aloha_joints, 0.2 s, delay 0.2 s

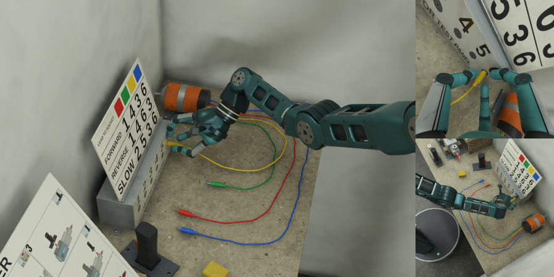R joints 56 46 39 45 -90 1, 550 -414 883, 77 -19 -61, 7 -92 38, 29, tips 0 -24 152, 19 11 151, -20 12 152. Torso joints 686. Camera 490 831 2063, -1 -73 -69, -100 0 1
[0.971, 0.803, 0.676, 0.780, -1.568, 0.017, 0.20, 0.000, -0.024, 0.152, 0.019, 0.011, 0.151, -0.020, 0.012, 0.152, 0.686]

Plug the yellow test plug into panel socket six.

[1.017, 0.535, 1.255, 0.810, -1.793, 0.205, 0.29, 0.000, -0.024, 0.152, 0.032, 0.019, 0.155, -0.020, 0.012, 0.152, 0.687]
